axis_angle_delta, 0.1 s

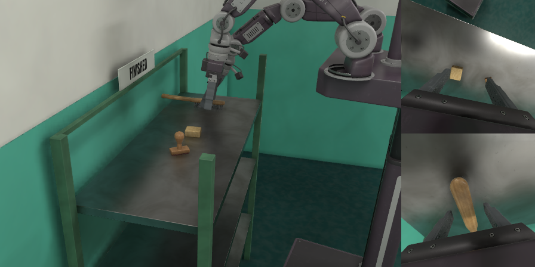R 622 25 32, 39 8 -92, -19 98 0, 75. L 470 314 148, 13 4 -99, -30 95 0, 88. Camera -58 1478 600, 40 -82 -41, -90 -44 2

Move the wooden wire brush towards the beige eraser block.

right position: 0.2 0.0 -0.5; rotation: 0.44 -0.90 0.04 0.3
left position: 0.0 0.0 0.0
